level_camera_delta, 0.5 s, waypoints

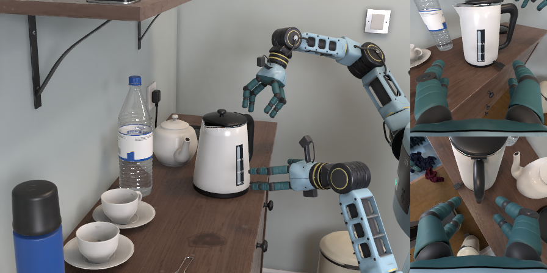R 171 430 1497, -34 85 -40, -76 0 65, 58, tips 19 -37 131, 19 37 131, -19 37 131, -19 -37 131. L 186 514 1213, -60 30 74, 78 4 62, 112, tips 19 66 131, 19 -66 131, -19 -66 131, -19 66 131. Camera 626, 1 33 94, 100 -3 0

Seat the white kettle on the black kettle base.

R481543479500500500470t500514499i500482498m500482498r500518498 L500500500
